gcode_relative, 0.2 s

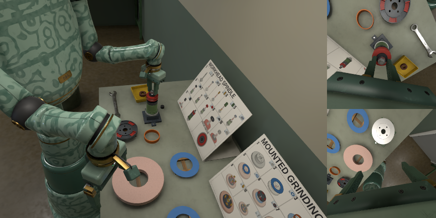R 469 -239 278, 0 0 -100, 0 -100 0, 110. L 344 297 177, 0 1 -100, -95 32 0, 28. Base. Camera 684 -469 811, -25 70 -67, 92 39 6

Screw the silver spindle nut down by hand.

T2 G91 G1 X0.1 Y0.0 Z0.0 A0.1 B0.0 C18.1 S28.3
